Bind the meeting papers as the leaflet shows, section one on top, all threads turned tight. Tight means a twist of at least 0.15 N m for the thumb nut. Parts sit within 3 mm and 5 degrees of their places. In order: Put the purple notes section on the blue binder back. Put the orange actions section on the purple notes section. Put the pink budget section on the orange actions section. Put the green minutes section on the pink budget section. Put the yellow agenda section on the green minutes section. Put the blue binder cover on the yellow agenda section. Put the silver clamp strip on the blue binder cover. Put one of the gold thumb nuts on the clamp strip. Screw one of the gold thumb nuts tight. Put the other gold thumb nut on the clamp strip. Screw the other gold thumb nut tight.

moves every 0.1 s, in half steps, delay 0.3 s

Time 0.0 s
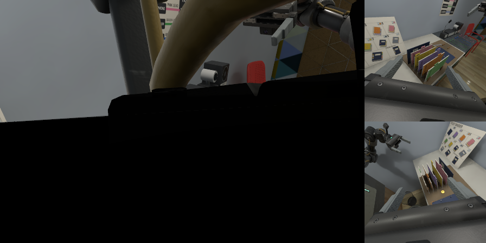C522 R538514397445550433424503565110e605491496 L493532299476537590597507523110e550543204

hold
B497500506
B491500520
B483499537
L505498494 B477499551
L506498492 B473499558
R502498496 B473499558
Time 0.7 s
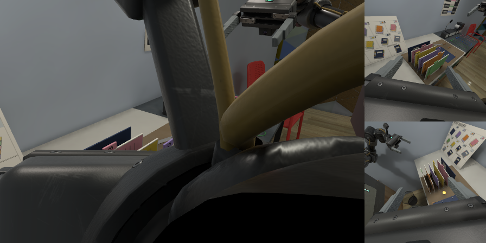C522 R537514393448550431421504562110e603491495 L497533294473537589596506527110e555543202

B476499551
B482499539
B491500521
hold
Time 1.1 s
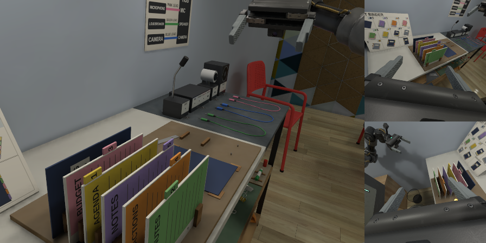C522 R541514373460551423412503547110e587491487 L518532268458536583590507543110e589544190

R495502506 L493502506
hold
hold
hold
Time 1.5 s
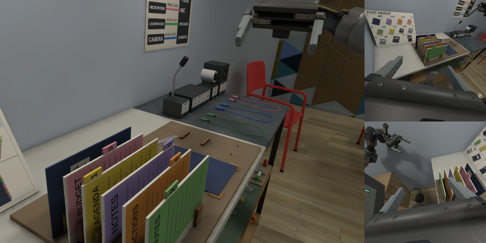C522 R542514368465551421410503543110e580491482 L525532262453536581588507548110e605544186

hold
hold
hold
hold
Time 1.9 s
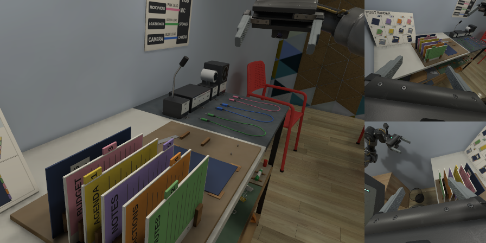C522 R542514368465550421410503543110e581491482 L525532262453537581588507548110e605543186

hold
hold
R491504500503500499500
R471514500507500494500
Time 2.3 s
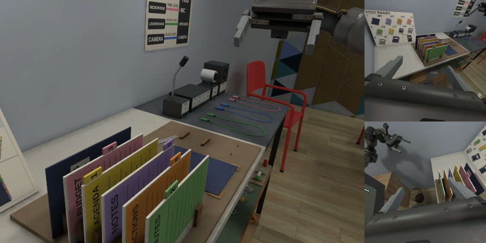C522 R542514368465550421410503543110e581491482 L525532262453537581588507548110e605543186

R447528499515502492500e462486473
R425546500524502487500e449470458
R411558502531502486500e439466447
R407570509536504484500e433466435
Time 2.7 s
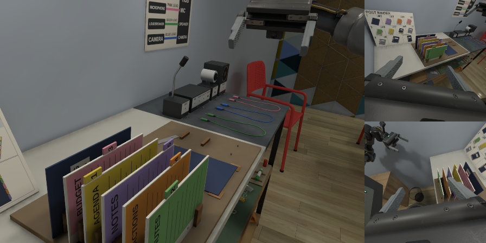C522 R538516368466554423410504543110e579491481 L525532262453537581588507548110e605543186

R409576519539504483500e438462431
R416576529539504483500e442462426
R429566533538506485500e451466430
R445550532534506489500e462470440
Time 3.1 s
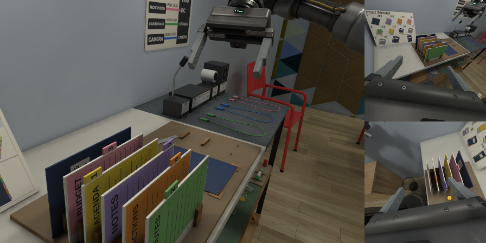C522 R522527369471570435411504545110e567485470 L525532262453537581588507548110e605543186

R464532525523504493500e476478458
R482514516512502497500
R494504508
hold
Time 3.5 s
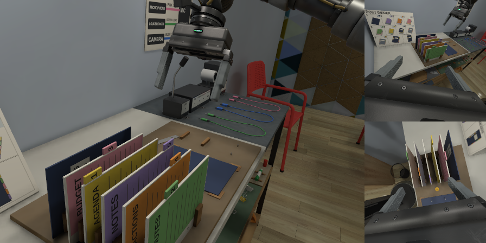C522 R506541375478588458412501548110e557479456 L525532262453537581588507548110e605543186

hold
hold
hold
hold
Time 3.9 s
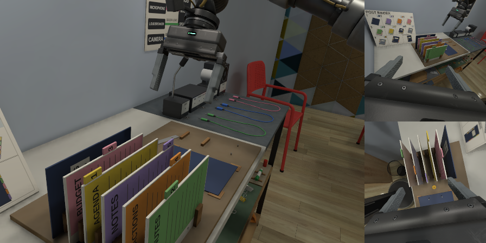C522 R505542377479590462413500549110e555477454 L525532262453537581588507548110e605543186

R493508486500500500460
R485518471500500500460
R478524458500500500460
R474524452500500500460
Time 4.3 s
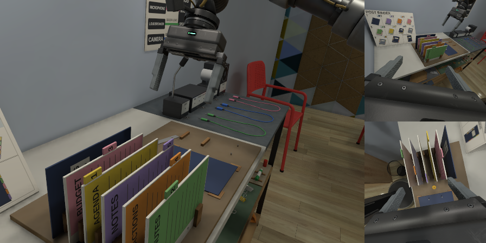C522 R505542377479590462413500549110e555477454 L525532262453537581588507548110e605543186

R472526451502500501460
R474528452502500501460
R477528456500500500462
R477532456
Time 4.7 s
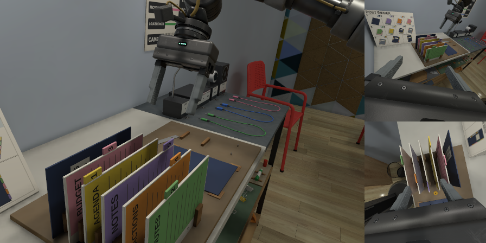C522 R500547368479590462413500549068e550480446 L525532262453537581588507548110e605543186

R477538460
R480542464
R483546470
R486550473
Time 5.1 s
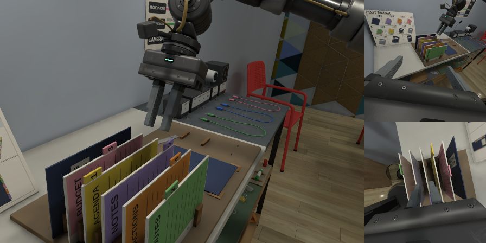C522 R495554358479590462413500548022e544483436 L525532262453537581588507548110e605543186

R488554479
R490556480
R490548484
R493540486
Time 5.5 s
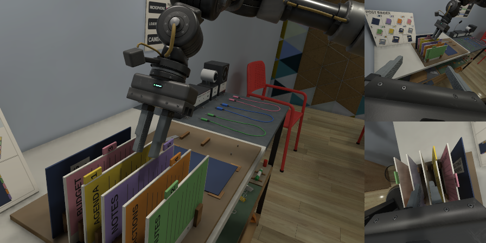C522 R491564352479590462413500548022e539490429 L525532262453537581588507548110e605543186

R494522493
hold
hold
hold
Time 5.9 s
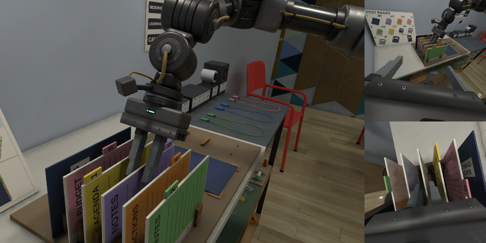C522 R489574349479590462413500549022e537497425 L525532262453537581588507548110e605543186

hold
R501500503
R500502504500500500478
hold
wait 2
